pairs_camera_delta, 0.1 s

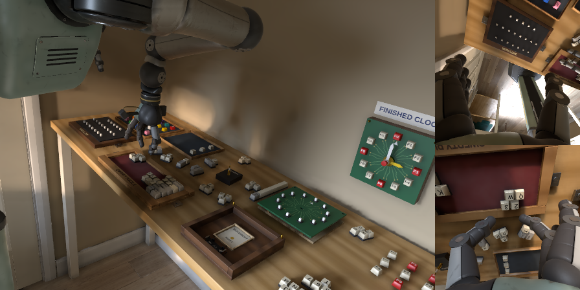R -227 3 1048, -17 90 41, -65 -41 63, 39, tips 0 -29 144, 23 86 141, 0 27 146, -23 86 141. L -460 -285 1137, -12 91 39, 87 28 -41, 126, tips 0 76 145, 23 -74 147, 0 -74 147, -23 -74 147. Base. Camera 1317, 12 -91 -39

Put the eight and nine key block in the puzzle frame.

R: position x=+44 y=-10 z=+6 rotation rx=-0.1 ry=+0.0 rz=+0.0 grip=+1 thumb thumb_x=+0 thumb_y=+0 thumb_z=+0 index index_x=+0 index_y=+14 index_z=-10 middle middle_x=+0 middle_y=+0 middle_z=+0 ring ring_x=+0 ring_y=+12 ring_z=-9 | L: position x=+0 y=+0 z=+0 rotation rx=+0.0 ry=+0.0 rz=+0.1 | base forward=+0 left=+0 turn_left=+0.0
